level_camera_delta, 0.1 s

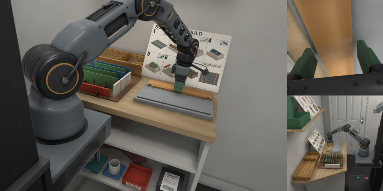R 209 369 855, 0 100 0, -31 0 -95, 78. Base. Camera 415, 5 46 89, 99 -11 0

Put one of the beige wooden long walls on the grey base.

R500503500 B500500500
